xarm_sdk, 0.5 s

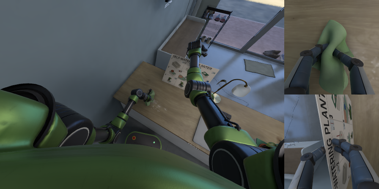R 824 -315 259, 4 -29 -96, -93 34 -14, 2, tips 0 -8 145, 12 9 147, -12 14 147. L 532 25 25, 52 -16 -84, -41 -91 -8, 9, tips 0 9 144, 12 -14 149, -12 -20 144. Base. Head 11 62. Camera 97 12 886, 46 9 -88, 19 -98 0
right.set_servo_cartesian([824.4, -314.7, 259.5, -171.7, -14.6, -112.5])
right.set_gripper_position(17)
right.move_thumb(0.0, -8.4, 144.6)
right.move_index(11.5, 8.6, 146.5)
right.move_middle(-11.5, 13.7, 146.6)
left.set_servo_cartesian([532.2, 25.0, 24.8, -174.7, -32.5, -26.8])
left.set_gripper_position(58)
left.move_thumb(0.0, 8.7, 143.8)
left.move_index(11.5, -13.8, 148.6)
left.move_middle(-11.5, -20.2, 143.7)
base.move(0.0, 0.0, 0.0)
head.move(11.2, 62.0)

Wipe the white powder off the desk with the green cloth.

right.set_servo_cartesian([824.5, -314.2, 256.5, -170.7, -14.5, -112.8])
right.set_gripper_position(0)
right.move_thumb(0.0, 15.8, 129.1)
right.move_index(11.5, -0.4, 143.5)
right.move_middle(-11.5, -3.3, 139.8)
left.set_servo_cartesian([483.8, -103.2, 25.1, -175.2, -32.7, -26.9])
left.set_gripper_position(0)
left.move_thumb(0.0, -11.6, 132.9)
left.move_index(11.5, 12.5, 137.1)
left.move_middle(-11.5, -14.5, 142.4)
base.move(0.0, -0.1, 0.0)
